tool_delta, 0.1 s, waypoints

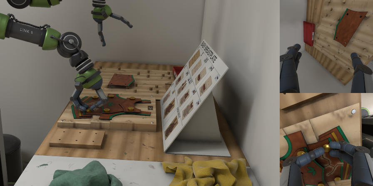R -156 448 1058, -1 100 0, -97 -1 23, 10, tips 0 -13 128, 12 15 131, -12 14 131. L -97 257 1527, 58 81 11, -79 59 -15, 126, tips 0 75 145, 12 -74 147, -12 -74 147. Base. Camera 453, 1 33 94, 100 -4 0

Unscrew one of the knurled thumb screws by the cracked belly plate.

R500500499500500545508t500495500i500505500m500505500 L500500500 B500500500
